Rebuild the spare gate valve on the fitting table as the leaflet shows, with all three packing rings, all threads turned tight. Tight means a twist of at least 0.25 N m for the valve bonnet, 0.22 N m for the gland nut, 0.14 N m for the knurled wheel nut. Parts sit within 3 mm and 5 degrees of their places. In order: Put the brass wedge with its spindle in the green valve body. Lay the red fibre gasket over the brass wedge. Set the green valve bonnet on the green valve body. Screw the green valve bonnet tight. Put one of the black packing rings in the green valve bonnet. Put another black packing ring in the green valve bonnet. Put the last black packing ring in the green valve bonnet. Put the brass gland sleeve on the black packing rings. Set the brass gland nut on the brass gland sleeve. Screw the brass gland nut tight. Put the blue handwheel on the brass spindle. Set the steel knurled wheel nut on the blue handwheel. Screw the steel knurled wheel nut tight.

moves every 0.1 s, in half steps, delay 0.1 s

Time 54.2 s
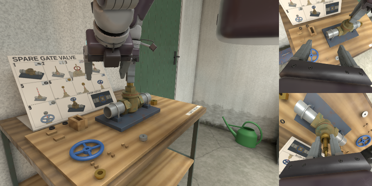C516 R492534417497600497512497401028e537422406 L478519363477571566594499534078e491408325

R510498499495616494500
R510498499493616495500
R507498499493614495500
R507498499493614495500
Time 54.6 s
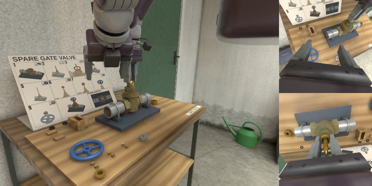C516 R492534417498600497435497424028e536422406 L478519363477571566594499534078e491408325

R507498499495614497500
R507498499496614498500
R507498499496614498500
R507498499495616497500
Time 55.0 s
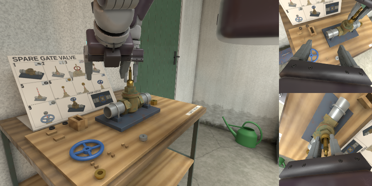C516 R492534417498600497400498496028e536422406 L478519363477571566594499534078e491408325

R507498499496616495500
R507498499496614495500
R507498499496590495500
R507498499497546497500
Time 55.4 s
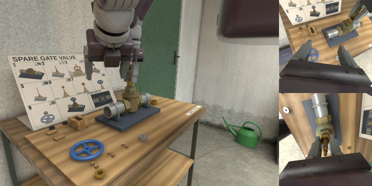C516 R492534417497600496429501570028e536422407 L478518363477571566594499534078e491408325

hold
hold
R507498499500522497500
R507498499497540497500
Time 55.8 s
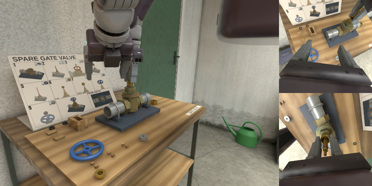C516 R492534417498600496438501579028e536422407 L478519363477571566594499534078e491408324

R507498499497532497500
hold
hold
hold
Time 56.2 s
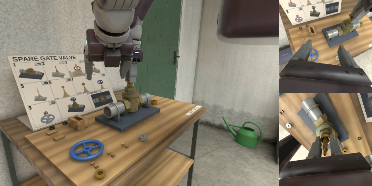C516 R493534417498600497453502588027e536422407 L479518363477571566594499534078e491408324

R504498499499522498500
R504498499497540497500
R504498499497532497500
hold
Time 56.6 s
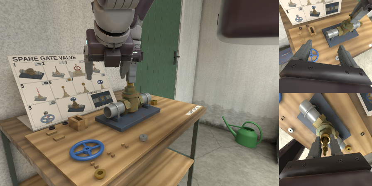C516 R493534417498600497468502595028e536422407 L479518363477571566594499534078e491408324

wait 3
R504498499
R506498500
hold
hold
R506498500499524498500
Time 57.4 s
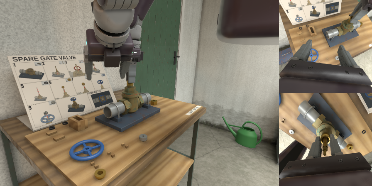C516 R493534417498600497470503595028e536422407 L478519363477571566594499534078e491408324

R506498500499542498500
R504498499497532500500
R503498500497514500500
hold
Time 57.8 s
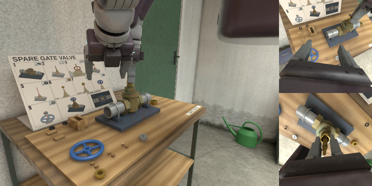C516 R493534417498600497489503599028e536422407 L479518363477571566594499534078e491408325

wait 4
R501498502
hold
hold
R501498502500500500514
hold
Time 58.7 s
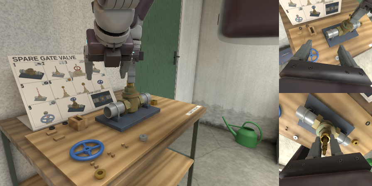C516 R493534417499600497490503599028e536422407 L479518363477571566594499534078e491408325

hold
hold
R503498500498476501500
R503498500500436503500
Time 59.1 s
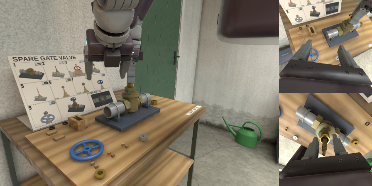C516 R493534417499600497490503599042e536422407 L478519363477571566594499534078e491408325

R503498500503408503500
R503498500503398503500
R504500499503396503500
R504500499503396503500
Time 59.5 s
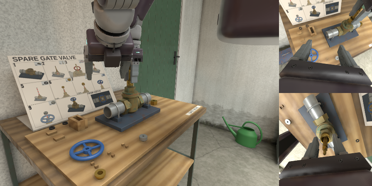C516 R493534417499600496437502578042e536422407 L479518363477571566594499534078e491408325

R503498500502396506500
R503498500502396506500
R503498500503396503500
R500496500503396503500
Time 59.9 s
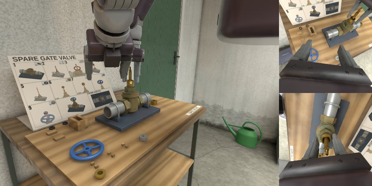C516 R493534417498600496401499513042e536422407 L479518363477571566594499534078e491408324

R500498500503396503500
R503498500503396503500
R504498499503396503500
R503498500502396506500
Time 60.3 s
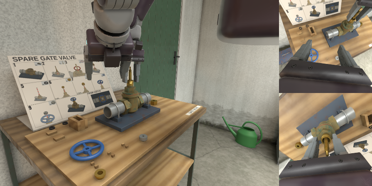C516 R493534417499600496420497441042e536423407 L478518363477571566594499534078e491408325

R503498500502396506500
R504498502503398503500
R503498500503396503500
R503500500503396503500
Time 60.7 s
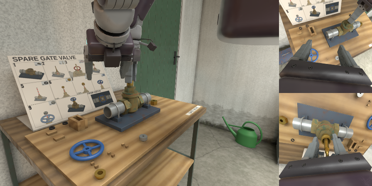C516 R493534417498600496482496402042e536423407 L479518363477571566594499534078e491408324

R503498500504396505500
R503498500504396505500
R503498500503396503500
R503498500503396503500
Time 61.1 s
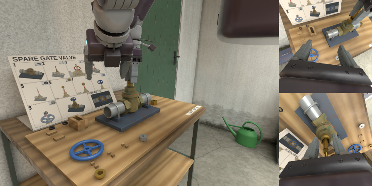C516 R493534417498600496555498417042e537423407 L479518363477571566594499534078e491408324

R503498500501420504500
R503498500501460502500
hold
hold
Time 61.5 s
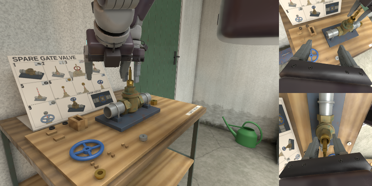C516 R493534417499600496591499459042e537423407 L479518363477571566594499534078e491408324

R503500500498500501474
hold
hold
hold
